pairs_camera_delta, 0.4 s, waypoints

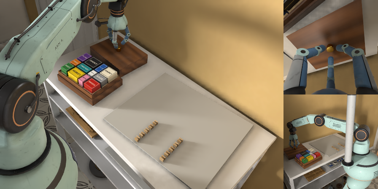R -117 -249 1268, -6 71 71, 18 -69 70, 34, tips 0 -25 146, 22 13 146, -22 13 147. Base. Camera 824, 5 -71 -71

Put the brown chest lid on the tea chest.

position x=+4 y=+14 z=+13 rotation rx=+0.4 ry=+0.2 rz=-0.1 grip=+1 thumb thumb_x=+0 thumb_y=+0 thumb_z=+0 index index_x=+1 index_y=+0 index_z=+0 middle middle_x=+0 middle_y=+0 middle_z=+0
